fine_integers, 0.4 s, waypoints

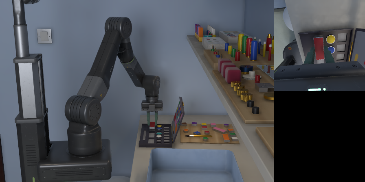R 395 374 43, 0 0 -100, 99 -14 0, 27. Base. Camera 182 -1568 731, 7 97 -25, 100 -7 -2
39461,37409,4341,23690,20594,-24,2686,0,0,0

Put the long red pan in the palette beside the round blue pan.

39416,37417,3173,23688,20595,-40,27,-25,-1,-2
